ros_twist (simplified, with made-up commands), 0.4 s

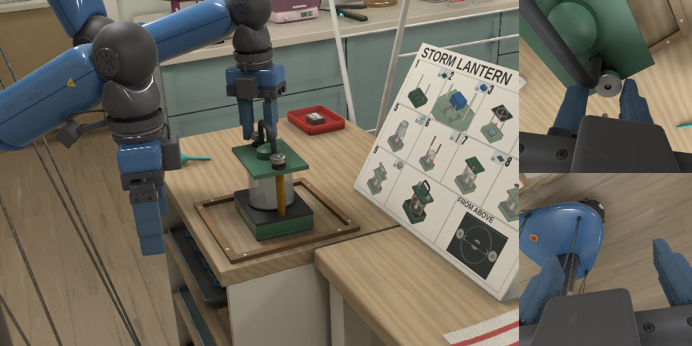R 312 -334 160, 1 0 -100, 0 -100 0, 94. L 482 6 145, 0 1 -100, -87 49 0, 35. Base. Camera 404 -1068 539, 6 91 -40, 99 -10 -8

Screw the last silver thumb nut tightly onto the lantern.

right_twist: {linear: {x: 0.000, y: 0.000, z: 0.000}, angular: {x: 0.00, y: 0.00, z: 0.00}}
right_gripper: {position: 0.094}
left_twist: {linear: {x: -0.017, y: 0.000, z: 0.000}, angular: {x: -0.01, y: 0.00, z: 2.19}}
left_gripper: {position: 0.035}
cmd_vel: {linear: {x: 0.000, y: 0.000}, angular: {z: 0.000}}
